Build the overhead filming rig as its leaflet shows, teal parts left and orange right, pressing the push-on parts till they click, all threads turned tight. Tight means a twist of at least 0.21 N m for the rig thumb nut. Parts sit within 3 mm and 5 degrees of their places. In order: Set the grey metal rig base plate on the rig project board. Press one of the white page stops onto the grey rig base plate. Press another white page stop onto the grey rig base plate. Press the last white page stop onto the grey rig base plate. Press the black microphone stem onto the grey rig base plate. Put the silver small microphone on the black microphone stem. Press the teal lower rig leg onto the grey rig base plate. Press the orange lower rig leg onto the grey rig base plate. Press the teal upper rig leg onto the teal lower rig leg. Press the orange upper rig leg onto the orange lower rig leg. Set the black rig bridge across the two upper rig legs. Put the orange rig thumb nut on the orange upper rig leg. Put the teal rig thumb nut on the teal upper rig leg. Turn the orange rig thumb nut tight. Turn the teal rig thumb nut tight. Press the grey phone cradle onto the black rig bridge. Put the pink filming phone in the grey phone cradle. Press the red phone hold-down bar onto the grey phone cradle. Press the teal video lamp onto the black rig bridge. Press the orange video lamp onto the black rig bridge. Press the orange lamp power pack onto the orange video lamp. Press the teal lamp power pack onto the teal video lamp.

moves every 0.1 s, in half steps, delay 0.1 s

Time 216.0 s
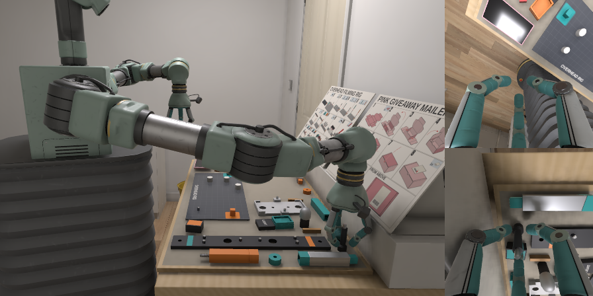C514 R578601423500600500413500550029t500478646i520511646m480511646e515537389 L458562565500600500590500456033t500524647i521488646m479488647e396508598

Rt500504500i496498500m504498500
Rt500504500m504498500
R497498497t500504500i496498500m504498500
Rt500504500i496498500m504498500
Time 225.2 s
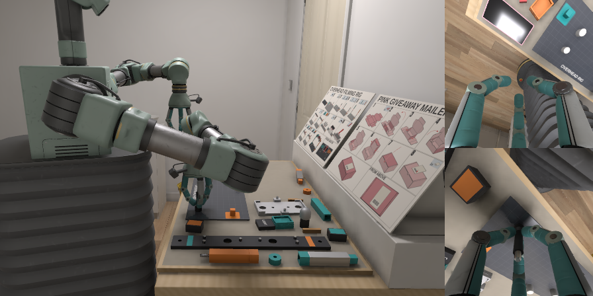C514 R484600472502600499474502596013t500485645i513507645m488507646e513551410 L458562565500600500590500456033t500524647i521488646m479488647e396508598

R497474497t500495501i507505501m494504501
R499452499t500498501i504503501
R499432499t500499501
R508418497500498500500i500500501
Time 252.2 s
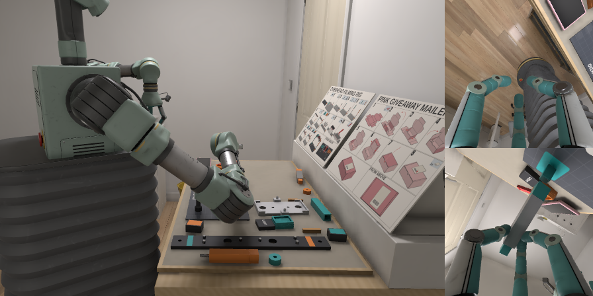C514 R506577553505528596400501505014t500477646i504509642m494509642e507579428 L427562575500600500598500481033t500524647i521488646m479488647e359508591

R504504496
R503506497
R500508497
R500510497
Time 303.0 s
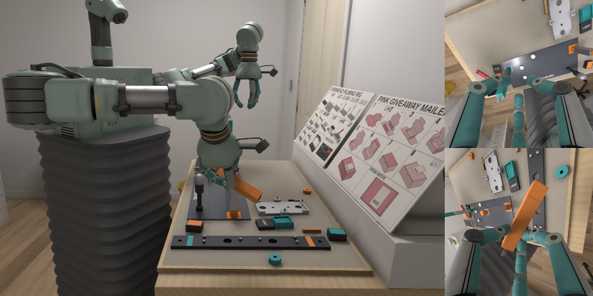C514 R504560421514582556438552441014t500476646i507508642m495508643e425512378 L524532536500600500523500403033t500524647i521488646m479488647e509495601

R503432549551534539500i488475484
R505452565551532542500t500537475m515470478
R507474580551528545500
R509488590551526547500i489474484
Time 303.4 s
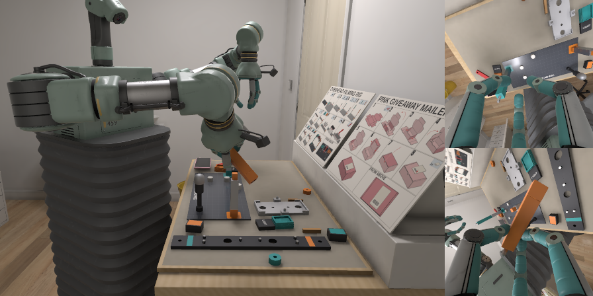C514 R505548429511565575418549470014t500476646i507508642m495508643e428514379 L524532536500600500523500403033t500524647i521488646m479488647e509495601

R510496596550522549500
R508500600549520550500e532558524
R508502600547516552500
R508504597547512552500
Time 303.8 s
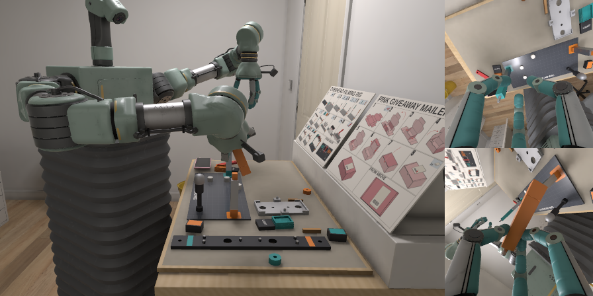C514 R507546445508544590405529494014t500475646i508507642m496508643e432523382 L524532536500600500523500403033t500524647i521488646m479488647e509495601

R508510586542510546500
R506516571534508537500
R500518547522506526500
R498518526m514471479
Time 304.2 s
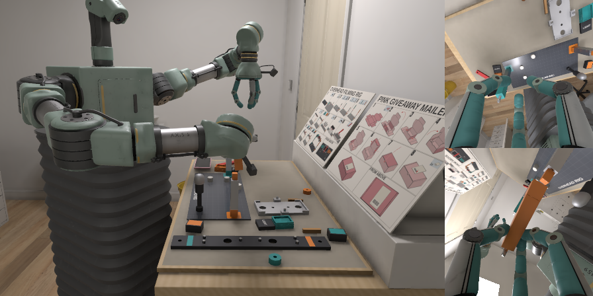C514 R509547460505522597400503504013t500475646i508507642m496508643e437533387 L524532536500600500523500403033t500524647i521488646m479488647e509495601

R496512510506502505500
hold
hold
hold
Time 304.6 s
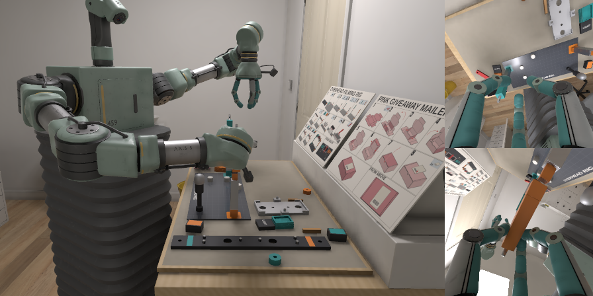C514 R510550463505517598400496506014t500475646i508507642m496508643e438537388 L524532536500600500523500403033t500524647i521488646m479488647e509495601

Rt500538474i489475485
hold
hold
R494498503497496503500
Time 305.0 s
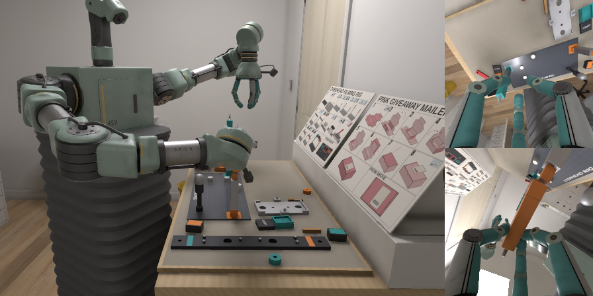C514 R510550463505517598400496506013t500475645i508507642m496508643e438537388 L524532536500600500523500403033t500524647i521488646m479488647e509495601

R493500505496494504500
hold
R494502503499496501500
R496506502
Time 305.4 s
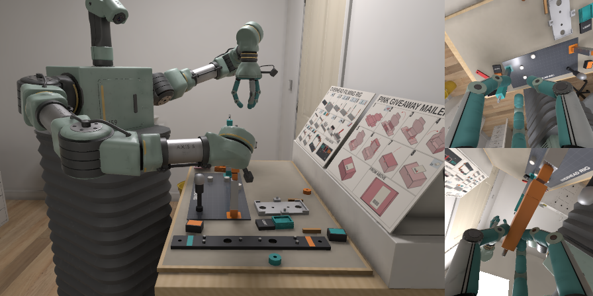C514 R509550464502519598400494503013t500475645i508507642m496508643e439536389 L524532536500600500523500403033t500524647i521488646m479488647e509495601

R496510499
R496512499
R496510499
hold
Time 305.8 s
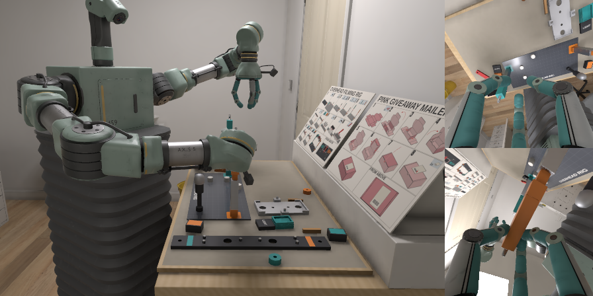C514 R509552464501519598400494503013t500475645i508507642m496508643e439537390 L524532536500600500523500403033t500524647i521488646m479488647e509495601

R497502500t500539473i490475485m513471480
hold
hold
hold
R494508500
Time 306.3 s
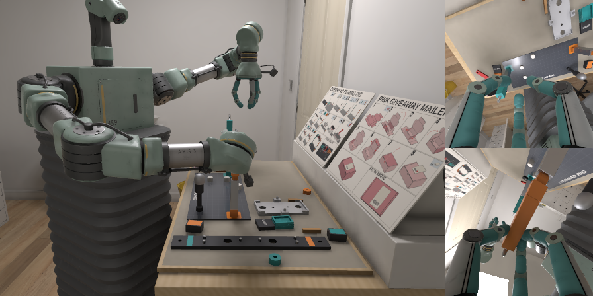C514 R509553464501519598400494503014t500475645i508508642m496508643e439538390 L524532536500600500523500403033t500524647i521488646m479488647e509495601

R494518500
R494524500
R497524500
R497522500
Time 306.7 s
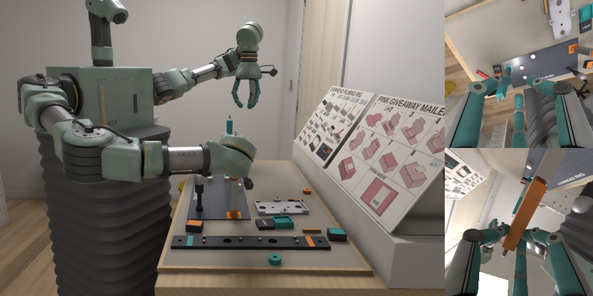C514 R509556464501519598400494503014t500475645i508508642m496508643e439539390 L524532536500600500523500403033t500524647i521488646m479488647e509495601

R497524500
R496530499
R497534497
R497542497t500536479i474482473m529479468
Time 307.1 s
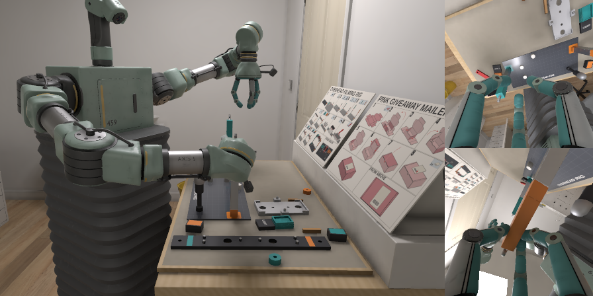C514 R509557464501517598400495502013t500475645i507507642m495508643e439541391 L524532536500600500523500403033t500524647i521488646m479488647e509495601

R497546497
R497546497
Ri477481475
R494530497
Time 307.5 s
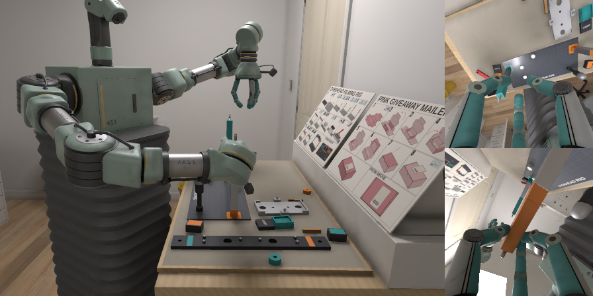C514 R509558464501516599400496502013t500476645i503509640m493509643e440542391 L524532536500600500523500403033t500524647i521488646m479488647e510495601

R494518497i478480476
R494506497
R494498497
R494496497
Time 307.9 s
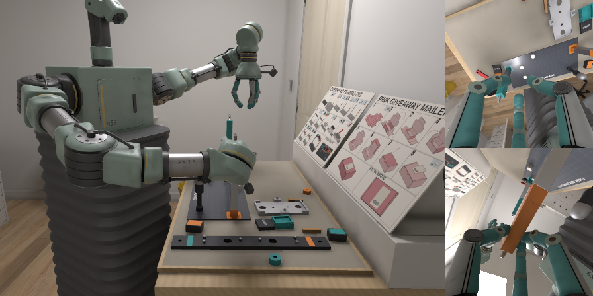C514 R509558464502517599400496502013t500476645i503509641m494509643e440541391 L524532536500600500523500403033t500524647i521488646m479488647e510495600

hold
Ri477480475m529477469
hold
hold
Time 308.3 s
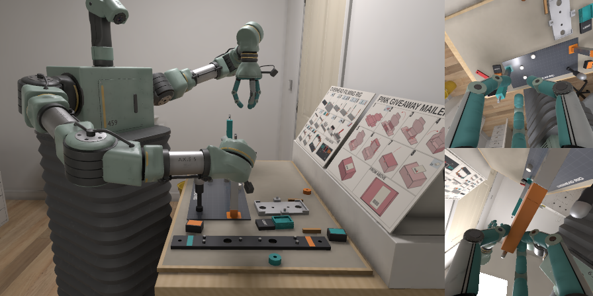C514 R509558464501519598400495502013t500476645i504509641m495509643e439541391 L524532536500600500523500403033t500524647i521488646m479488647e510495601

hold
R496496499500500500500
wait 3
R496496499500500500500
hold
Ri477480475m528477469
Ri478480475m527477469
R496498499t500526487i484486483m520483480 L496496496t500505500i505497500m496498500
Rt500508497i497495496m505494496 L496490483t500514500i512493500m489493500
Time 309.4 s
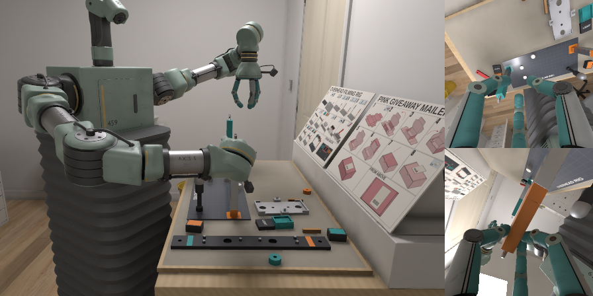C514 R509557464502519598400495503013t500476645i505509641m495509643e439540390 L524532536500600500523500403033t500524647i521488646m479488647e509495601

Rt500499500i503500500m496500500 L497482462500502500500t500521500i518489500m482490500
Rt500498500i505501501m495501501 L497470429500504500500t500520500i518490500m482490500
Rt500497500i506501501m494501501 L496458398499504499500i512493500
Rt500496500i506502501m493502501 L496450374499506499500
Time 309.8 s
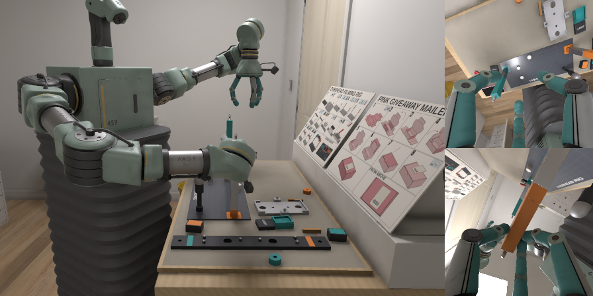C514 R509558464502519598400495503019t500473646i508510641m492511643e439540390 L524529529500600500522500402074t500546647i539478647m461478647e512493596

R496496499t500491500i515505503m482506502 L497446359497506500500
R494494497t500493501i515505504m482505503 L497454353497506500500
R493492490t500498501i513504504m487503502 L497464350497506500500
R491488478t500503500m495501501 L497478347497506500500
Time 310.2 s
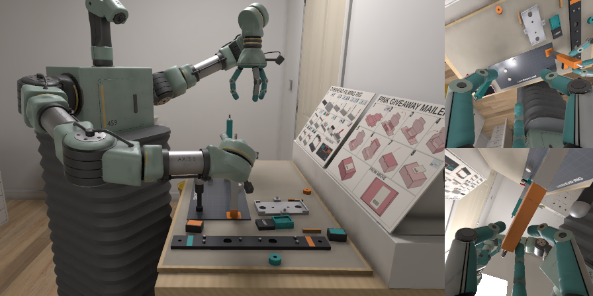C514 R509557463502519598400495503044t500466646i522514644m475515646e439540390 L525521506500600499519499402082t500549647i542476646m458476647e518484577

R486480462497498500500t500504500 L497486344497506500500
R474474443492500500500t500502500i502500501 L495494343496506499500
R457468425482500499500 L495502346497506497500
R430464414469500501500i500500501 L496520357497506497500
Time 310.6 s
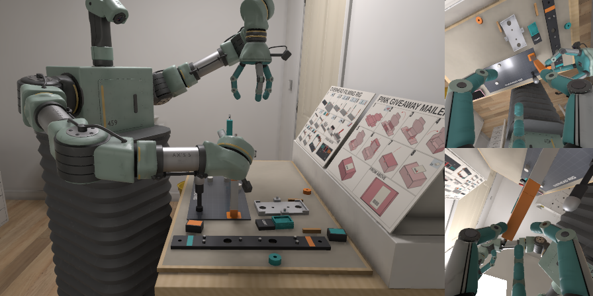C514 R507555457501521598400495503046t500469646i527516646m473516646e437538388 L525519481500600498515498401082t500549647i542476646m458476647e520479553

R409460407457498499500 L495542373499506499500
R391460405449498499500i499500500 L496576395497506500500
R386460406445500501500 L497606415496506499500
R384462407443500502500 L499628431496508499500
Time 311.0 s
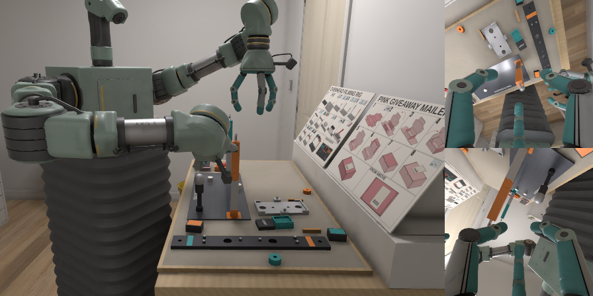C514 R492550441501543590400496503046t500469646i527516647m473516646e424525377 L524527460500600497512497401082t500549647i542476646m458476647e520481532

R384462407443500502500 L499638436
R384462407442498501500e396406474 L499640439497506500500
R382462407442498501500e396412483 L499642439497506500500
R382462407442498501500e395420490 L498642441496506499500
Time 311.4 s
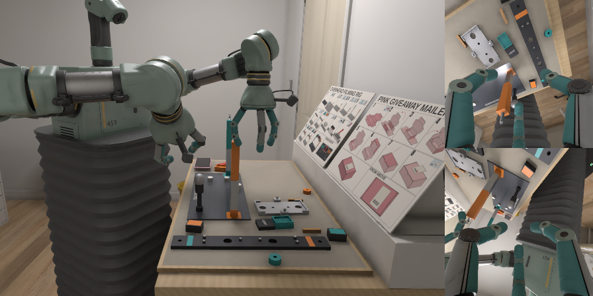C514 R474545425501570572400496505046t500469646i527516647m473516646e406510370 L524550448500600496508496400082t500549647i542476646m458476647e523495522

R382462407443500502500e399432497 L498642441496506499500
R384462407443500502500e400440503 L498642441496508499500
R385462410443498502500 L499640445
R385462410442498501500 L499630450499506499500
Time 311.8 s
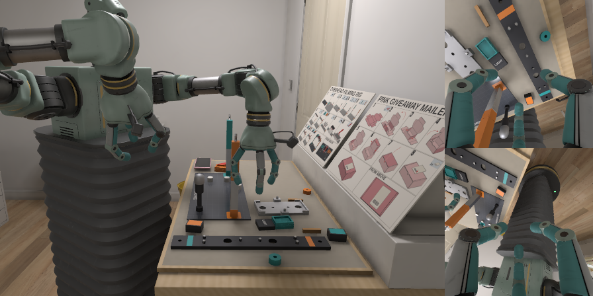C514 R454539408501589546400498507046t500469646i527516647m473516646e387498369 L524574438500600495504495400082t500549647i542476646m458476647e523511513

R386464411442498501500 L498614460499504499500
R389466414445500501500 L499586475
R399468421449500502500 L498558487
R420474440459500503500 L500530497
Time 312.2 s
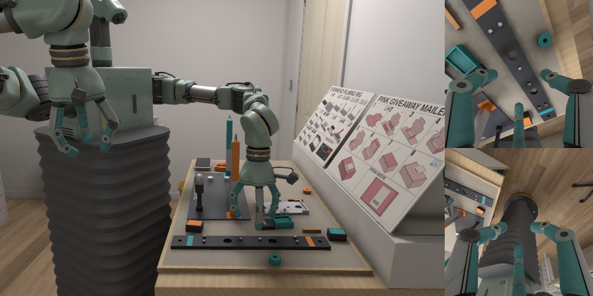C514 R436535392501599516400500507046t500469646i527516647m473516646e369492371 L524592431500600495502495400082t500549647i542476646m458476647e520524505

R443480458470498503500
R469488477
hold
hold
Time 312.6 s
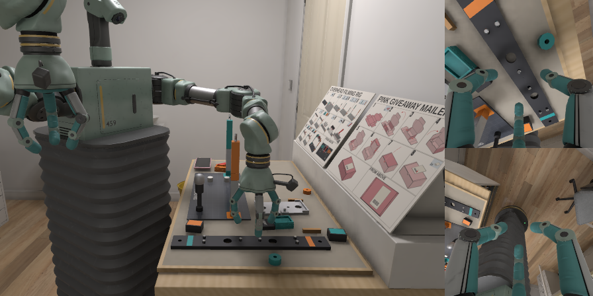C514 R426532385500600500400500506046t500469646i527516647m473516646e360492373 L524595431500600494502494400082t500549647i542476646m458476647e519526504

hold
hold
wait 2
R500496506
R500496508 L499496504
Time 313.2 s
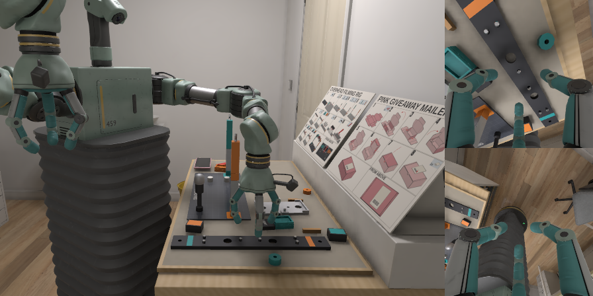C514 R426532384500600500400500506046t500469646i527516647m473516646e359491373 L524595431500600494502494400082t500549647i542476646m458476647e519526504

hold
hold
L499496504
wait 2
L502504504
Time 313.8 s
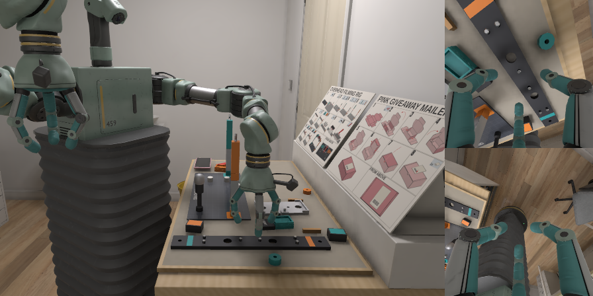C514 R426532385500600500400500506046t500469646i527516647m473516646e360491373 L524595431500600494502494400082t500549647i542476646m458476647e519526505

L502514504499502499500
L500532506
L500544506
L500548506
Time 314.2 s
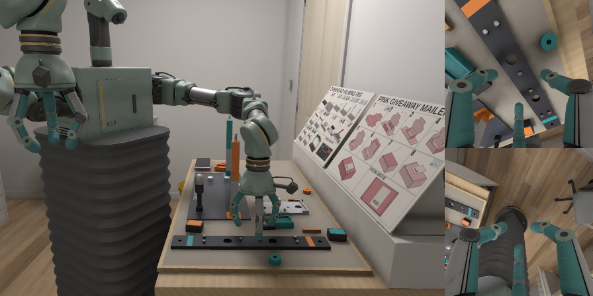C514 R426532385500600500400500506046t500469646i527516647m473516646e360491373 L524598431501600494501494400082t500549647i542476646m458476647e519528505

L499546504499500501500
L500532503
L500520503
hold
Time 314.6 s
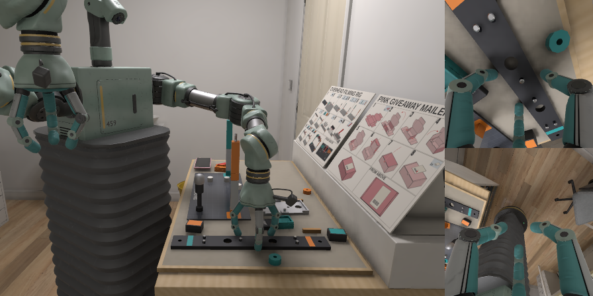C514 R426532385500600500400500506046t500469646i527516647m473516646e360491373 L524605431500600493501493400082t500549647i542476646m458476647e519533505

hold
hold
hold
Lt500480500
Lt500485503
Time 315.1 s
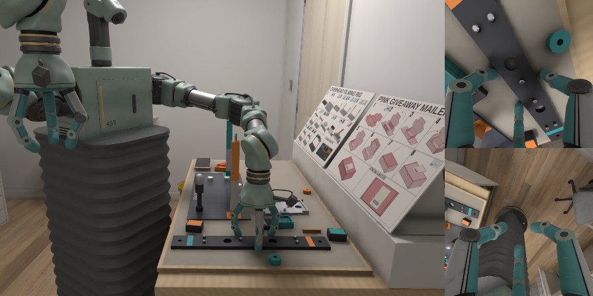C514 R426532385500600500400500506046t500469646i527516647m473516646e360491373 L524605431500600494501494400082t500549647i542476646m457476647e518533504

Lt500485502
Lt500485501
Lt500483500
Lt500482499
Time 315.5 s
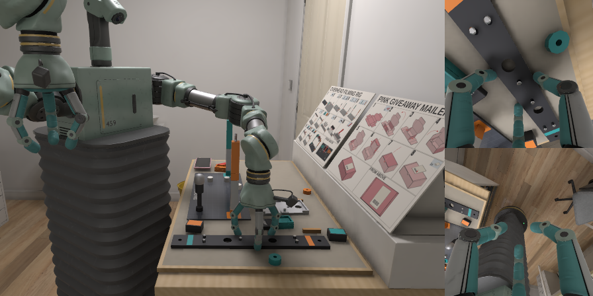C514 R426532385500600500400500506046t500469646i527516647m473516646e360491373 L524605431500600493501493400075t500536650i542474646m457474647e518533504

Lt500485498i500504500m501504500
hold
hold
hold
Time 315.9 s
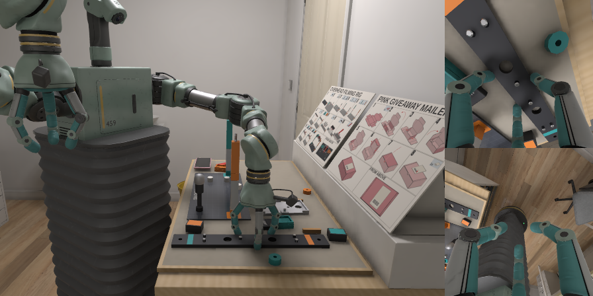C514 R426532385500600500400500506046t500469646i527516647m473516646e360491373 L524605431500600492501492400074t500531652i542470646m457471647e518533505

L499498504
L500488503500500500500
L500472503
L500452503499502499500e503482500
L499428501499504499500
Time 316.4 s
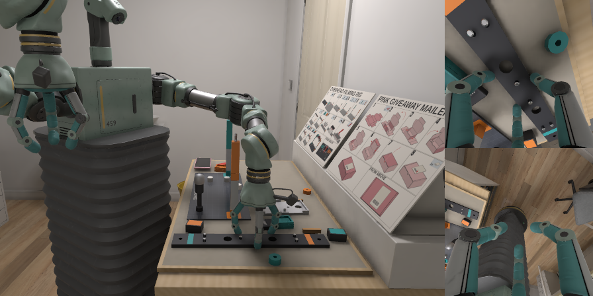C514 R427532385500600500400500506046t500469646i527516647m473516646e360491373 L525604431500600493501493400074t500531652i542470646m457471647e519533505

L497406503500510500500
L497384503500520500500
R499498504 L499366504501530501500
L499352504503540500500
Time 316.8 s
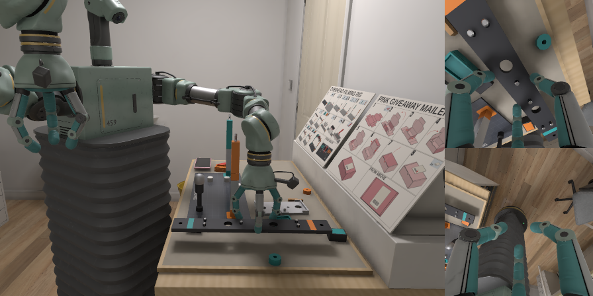C514 R426532385500600500400500506046t500469646i527516647m473516646e360491373 L525591431500600492496492400070t500527651i543472646m457473647e520525506

L499346504503548500500
L500344503501550499500
L499384504500538500500
hold
